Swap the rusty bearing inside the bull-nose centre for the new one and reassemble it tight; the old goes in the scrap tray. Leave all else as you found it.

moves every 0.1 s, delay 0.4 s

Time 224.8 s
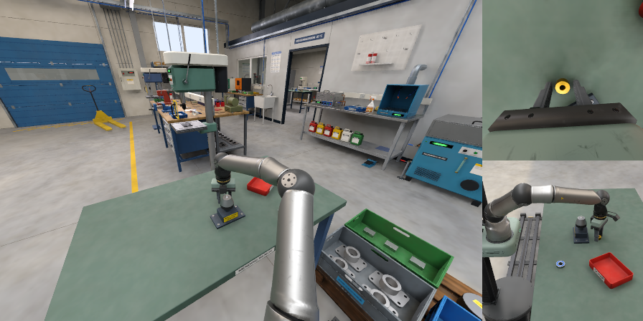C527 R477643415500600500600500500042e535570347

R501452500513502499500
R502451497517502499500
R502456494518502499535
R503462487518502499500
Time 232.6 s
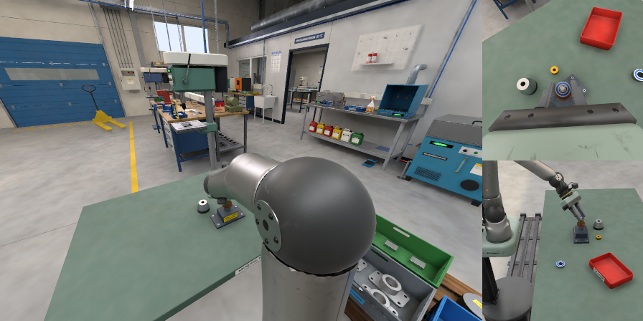C527 R482615393505574568600500492031e513530281

R485519473e479504478
R483530469
R483535468
R483537469
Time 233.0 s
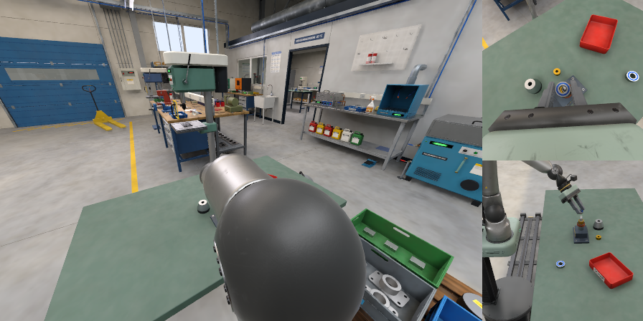C527 R480608390505573568600500492031e505530272

R485539472
R486539474
R489534479
R492528486
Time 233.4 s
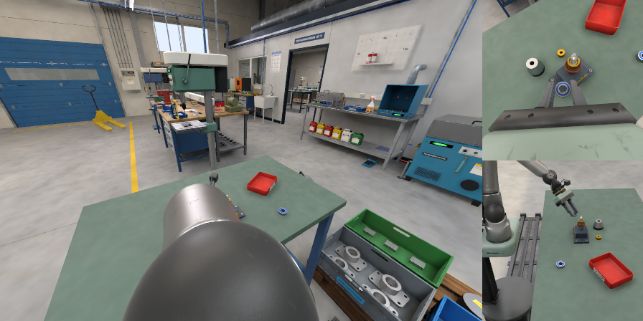C527 R473621376506573568600500492031e495532263

R496521493
R499514497
R500508499
R500503500
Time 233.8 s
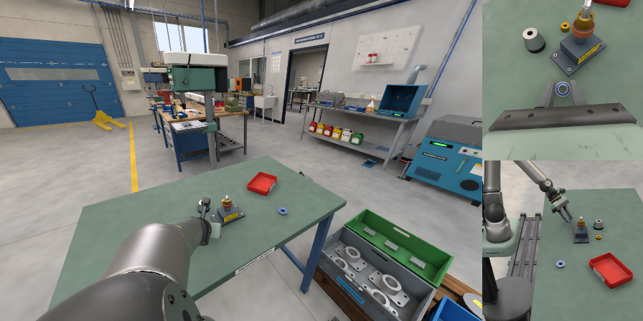C527 R468636366506573568600500492031e480537257

hold
hold
R500500500
hold
